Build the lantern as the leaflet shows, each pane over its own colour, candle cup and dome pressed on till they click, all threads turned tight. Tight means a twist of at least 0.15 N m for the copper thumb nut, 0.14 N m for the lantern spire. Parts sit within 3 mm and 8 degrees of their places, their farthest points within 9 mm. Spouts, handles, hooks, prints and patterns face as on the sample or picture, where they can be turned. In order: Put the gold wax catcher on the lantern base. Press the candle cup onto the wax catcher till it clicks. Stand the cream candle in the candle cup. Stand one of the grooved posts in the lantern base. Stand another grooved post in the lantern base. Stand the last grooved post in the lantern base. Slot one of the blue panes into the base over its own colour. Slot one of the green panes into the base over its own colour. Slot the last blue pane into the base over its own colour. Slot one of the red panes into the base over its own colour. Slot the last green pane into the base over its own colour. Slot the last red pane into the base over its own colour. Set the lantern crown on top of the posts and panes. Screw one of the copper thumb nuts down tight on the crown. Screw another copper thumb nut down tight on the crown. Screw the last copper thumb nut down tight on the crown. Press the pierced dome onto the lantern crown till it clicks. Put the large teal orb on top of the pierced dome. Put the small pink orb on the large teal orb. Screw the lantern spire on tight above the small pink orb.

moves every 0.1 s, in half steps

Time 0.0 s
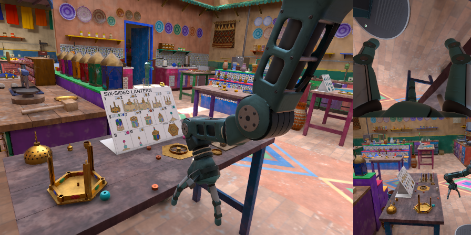C517 R525611392500600500450500587148t500416653i573542653m427542653e546526355

hold
R500498500502498501500t500506500i495497500m505497500
R501496498502494504500t500512500i490494500m510494500
R503492500505490506500t500511500i490494500m510494500
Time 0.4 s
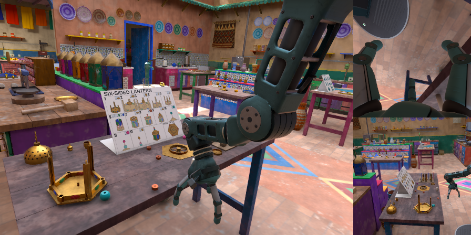C517 R525610392498600501448498585134t500425653i565538653m435538653e546527353

R503488502510484510500t500509500i491495500m509495500
R504482505515478513500t500506500i491495500m509495500
R507478507518474516500t500505500i491495500m509495500
R516472504517472514500t500505500i491495500m509495500
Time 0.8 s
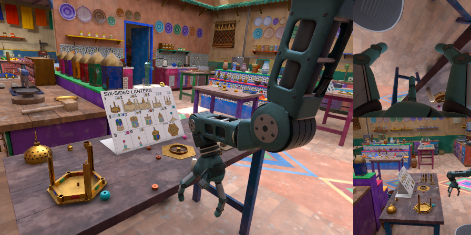C517 R526606393487599511435483574112t500433653i555532653m445532653e551528345

R530464502515470510500t500507500i491495500m509495500
R553464501511470505500t500508500i491495500m509495500
R578470504507474497500t500508500i490494500m510494500
R593482508499482492500t500508500i491495500m509495500
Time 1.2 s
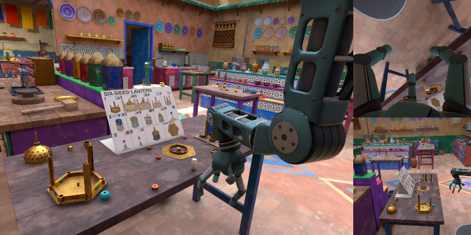C517 R539599394482597514422477559089t500442653i544525653m456525653e556529335

R601496511492490487500t500508500i496498500m504498500
R603506515489498485500t500508500i497498500m503498500
R603510517488502486500t500509500
R606512514487504488500t500504499i492495498m508495498
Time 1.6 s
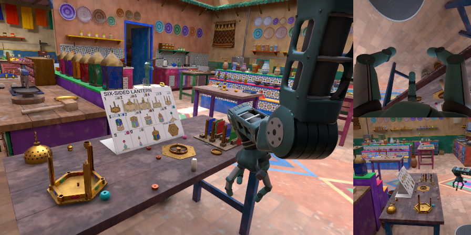C517 R561600397490599505420489558076t500453653i540523653m460523653e555529338

R606512507487504488500t500513498i480489495m520489495
R605508501488502489500t500503499i497498499m503498499
R605504494489502492500t500499500i506504501m494504501
R604500486492498494500t500495501
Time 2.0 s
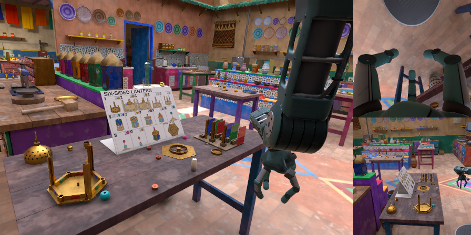C517 R583601396496600497420498560066t500456652i535520652m465520652e557528345

R603494480496494495500
R601492472502492494500
R600492463505488496500
R595496453505486496500
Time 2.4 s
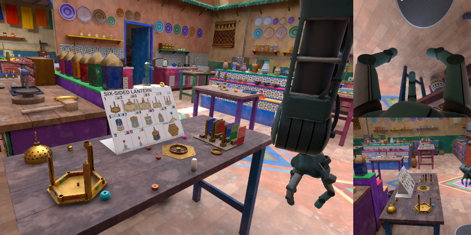C517 R605600389497600498416499554073t500455652i539522652m461522652e559528344

R590500446505486496500
R581506445503488495500
R572510444502492497500
R554510452500494497500
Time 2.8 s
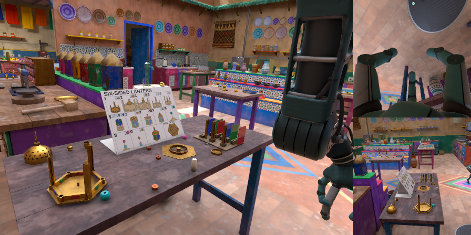C517 R620600379499600500412499547073t500455652i539522652m461522652e559528341

R533508467500496497500
R517506483
hold
hold
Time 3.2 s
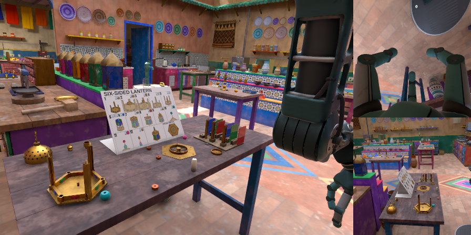C517 R625602374500600500411500546073t500455653i539522652m461522652e560528341

hold
hold
B500500498
B500500489
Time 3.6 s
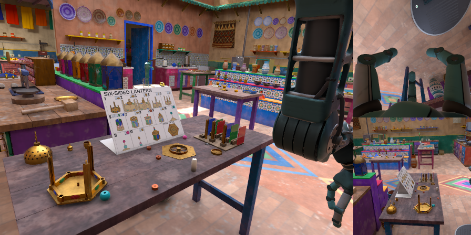C517 R625602374500600500411500546073t500455652i539522652m461522652e560528341

B500500472
B500500454
R503500499 B500500441
B500500435
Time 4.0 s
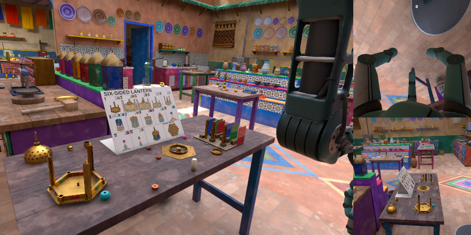C517 R632602365500600500419500558073t500455653i539522652m461522652e562528342

B500500435
B500500441
B500500454
B500500471
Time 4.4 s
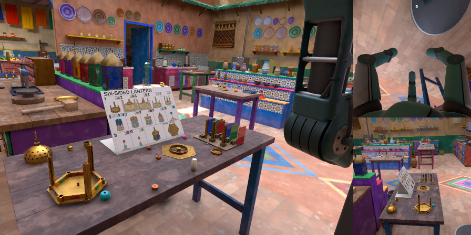C517 R638602354500600500429500570073t500455653i539522652m461522652e566528342

hold
R497500501 B505500502
B513500509
B522500514
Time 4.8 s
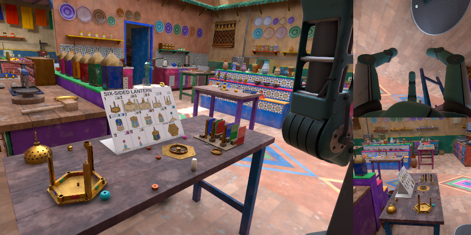C517 R637602357500600500429500570073t500455653i539522652m461522652e566528344

B530501519
B538501524
B546501527
B553501530
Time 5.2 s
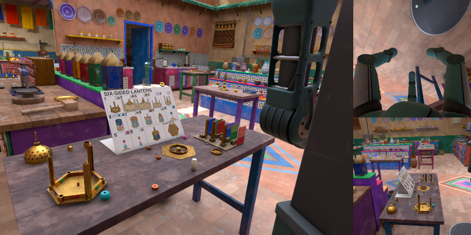C517 R630602379500600500424500565073t500455653i539522652m461522652e560528359

B558502534
R498500504 B562502537
B566502539
B570503541
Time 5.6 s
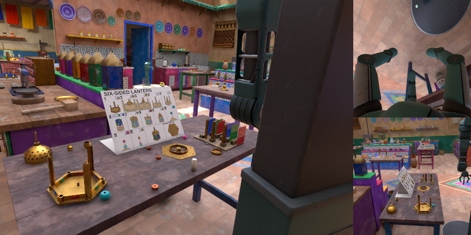C517 R616602412500600500417500556073t500455653i539522652m461522652e550528383

B572503544
B572503542
B572503541
B570503541
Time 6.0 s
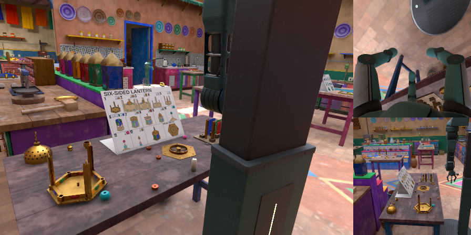C517 R596602448500600500410500545073t500455653i539522652m461522652e533528411

B567503540
B564503537
B560502534
B554502530
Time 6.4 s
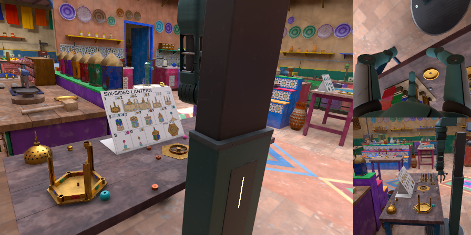C517 R574602476500600500406500535073t500455653i539522652m461522652e516528433

B547502528
B541501524
B533501518
B525501514
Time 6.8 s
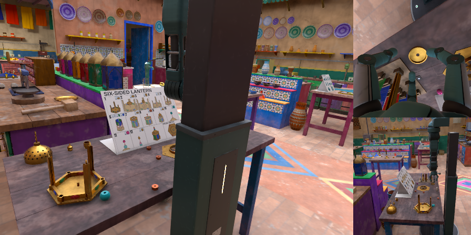C517 R559602493500600500404501528073t500455653i539522652m461522652e503528446

R503498497 B516501509
B507501503
hold
hold
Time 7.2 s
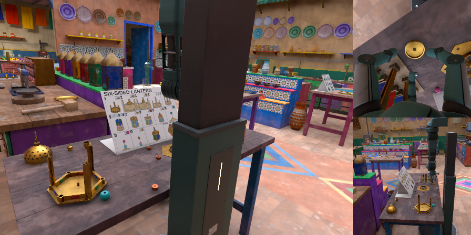C517 R557601495500600500404500527073t500455653i539522652m461522652e500528449

hold
hold
hold
hold
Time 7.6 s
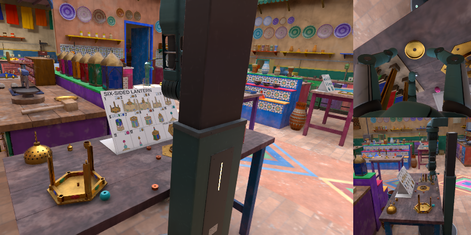C517 R557601495500600500404500527073t500455653i539522652m461522652e500528449

hold
hold
R499490493 B500500500
R498486489500498500500
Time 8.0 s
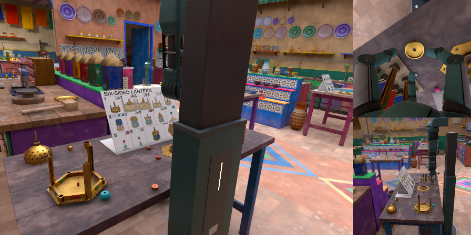C517 R557600494500600500404500527073t500455653i539522652m461522652e500528449

R496496490
R499510496
R500512497
hold
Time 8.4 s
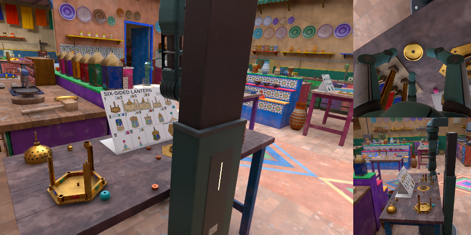C517 R557601493500600500403500526073t500455653i539522652m461522652e499529448

hold
hold
R497514500
R497528497
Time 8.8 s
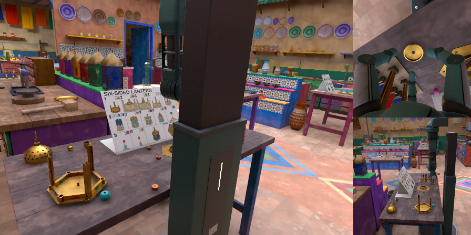C517 R557603493500600500403500526073t500455653i539522652m461522652e499529448

R497538497
R499540499501500501500
R500532500
R500522500
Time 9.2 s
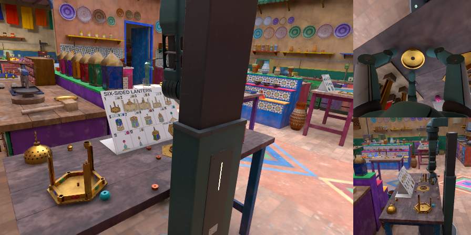C517 R557610493499600500403499526073t500455653i539522652m461522652e501528450

hold
R500504500
hold
Ri500500501
hold
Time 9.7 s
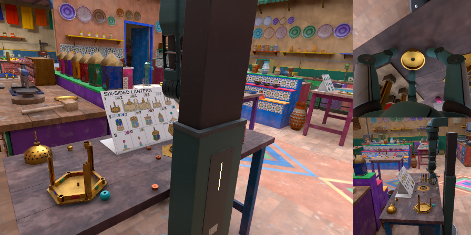C517 R557611493500600500403500526073t500455652i539522652m461522652e501528450

R500502500
R500500500t500501500m499500501
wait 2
Rt500503500i498499500m502499500
Rt500505500i495497500m505497500
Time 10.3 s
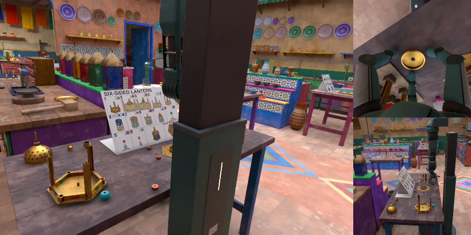C517 R557611493499600500403499526073t500456653i539522653m461523653e501528450

Rt500505500
Rt500505500m505497500
Rt500505500i495497500m505497500
Rt500505500i495497500m505497500
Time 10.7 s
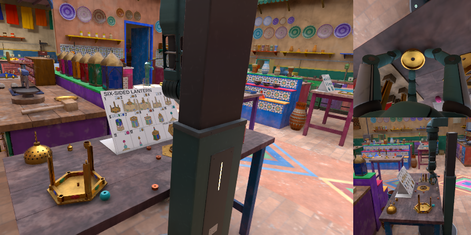C517 R557611493499600500403499526060t500463653i534520653m467519653e501528450

Rt500505500i495497500m505497500
Rt500505500i495497500m505497500
Rt500505500i495497500m505497500
Rt500501500i499499500m501499500
Rt500503499i495497498m505497498
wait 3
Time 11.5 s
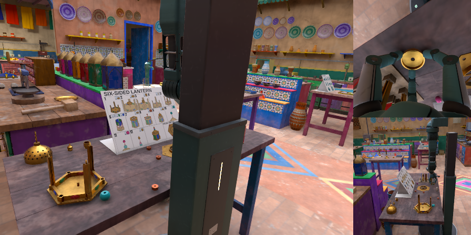C517 R557611493499600500403499526051t500468653i531518652m471517653e501528450

R499488499
R500472500
R500444503
R497422508500498500500
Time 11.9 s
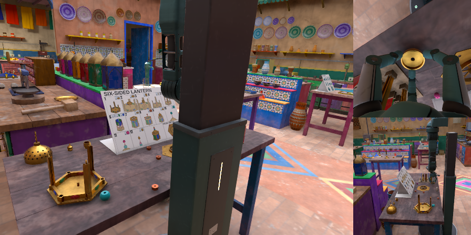C517 R557605493500600500403500526051t500467653i531518652m471517652e499529448

R488410528500490497500
R475410547500482494500
R465414559502478493500
R458416561503478494500
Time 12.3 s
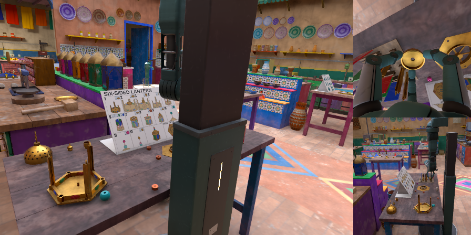C517 R552586501504600501401503515051t500467653i531518652m471517652e498529447

R450418557504478496500
R443420553504476496500
R436424548506476497500
R433426545506478500500
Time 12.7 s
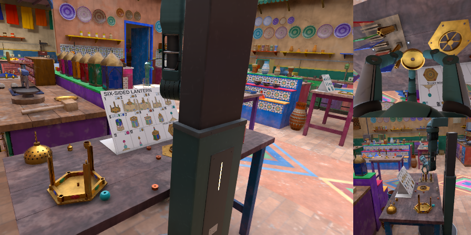C517 R540569513507600505400507499051t500467653i531518652m471517652e498529449

R428428542506478500500
R422432542506476500500
R419438539504476502500
R416440539506478503500
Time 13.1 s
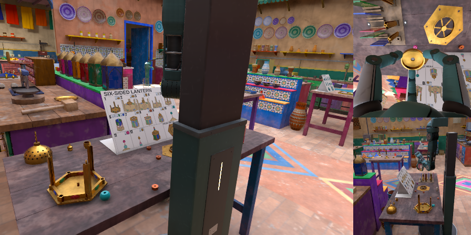C517 R524555522506599510402508482051t500467653i531518652m471517652e498528454

R412444540504480504500
R412450543504480504500
R410454547506480503500
R412458552504482502500
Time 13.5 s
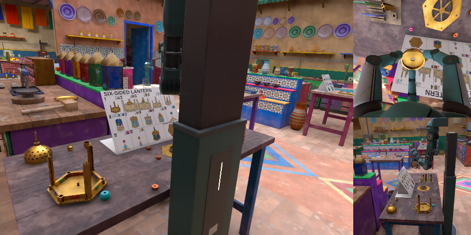C517 R505544531502599514406507468051t500467653i531518652m471517652e494526464

R411462554506484500500
R411464557506484500500
R410468556504484499500
R409470554504486499500
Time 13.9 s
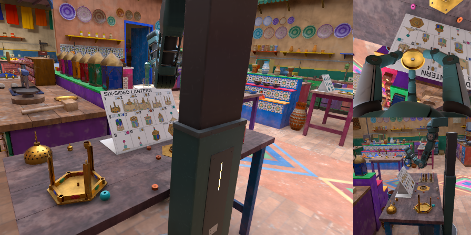C517 R488537541501598518410509458051t500467653i531518652m471517652e486522476

R406472551501488499500
R402472547501488499500
R398476537500488497500
R394480530499488496500
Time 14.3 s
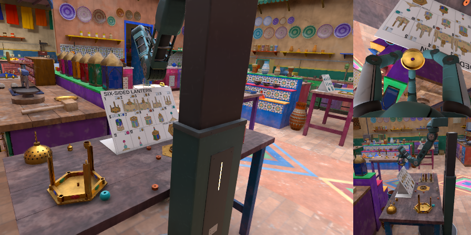C517 R465530553502598518415511449051t500467653i531518652m471517652e474515486

R392482518499488496500
R389484507497488497500
R390488493497486497500
R392494480497482497500
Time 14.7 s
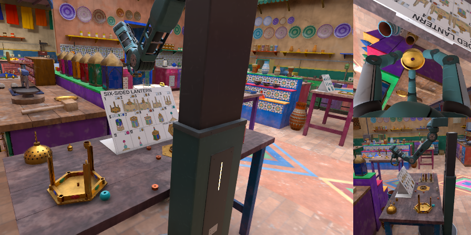C517 R441527555504599517420513441051t500467653i531518652m471517652e461506490

R397500468497480497500
R401504455496480498500
R405506444497480500500
R412510434497478500500
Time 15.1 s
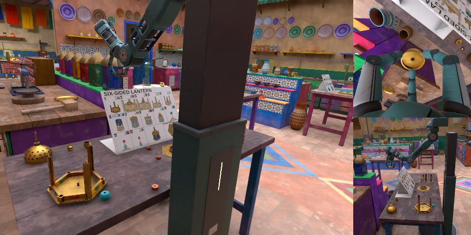C517 R420528546504599515430513430051t500467653i531518652m471517652e450502486

R420514425497476500500
R428518419496474501500
R436522413494474503500
R443522409494474503500
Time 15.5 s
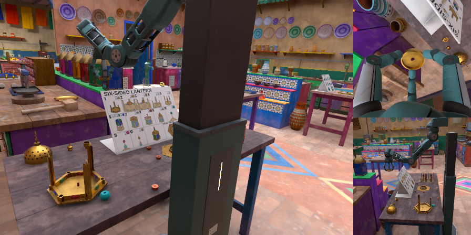C517 R404532529501599513444511418051t500467653i531518652m471517652e445504476

R450522405494474503500
R456522402494474503500t500504499i496497499m504497499
R466524398494472503500
R473524397494472503500
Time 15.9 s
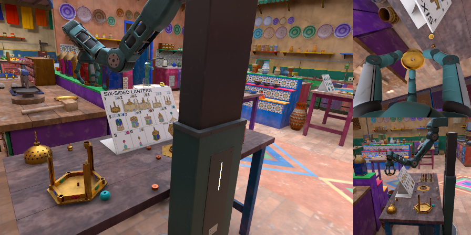C517 R394537508498600509461507408051t500468653i531518652m471517653e445508465

R479526394494472505500
R484524395494472505500
R494524394493472504500
R501524392493472504500
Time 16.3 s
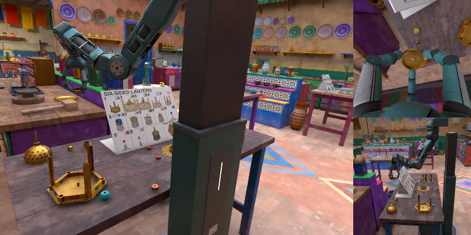C517 R391542488493600505478503402051t500468653i531518652m471517653e450514454

R507526393493472504500
R513524393494470503500
R523522395494470503500
R528524395491470502500
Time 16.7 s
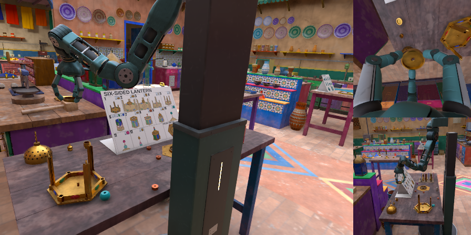C517 R393547462490600498502499400051t500468653i531518652m471517653e458519445

R534524398491472502500
R539524401493474501500
R545526404492474500500
R549530406492474500500
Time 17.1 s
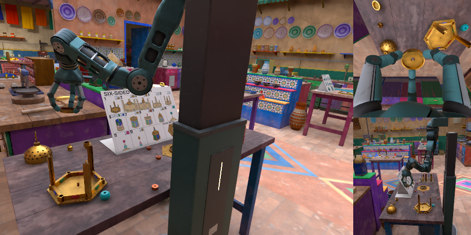C517 R401553440490599491522494403051t500468653i531518652m471517653e469524439

R552534409492478497500
R554542414495482494500
R553552419498488491500
R547562424500494489500
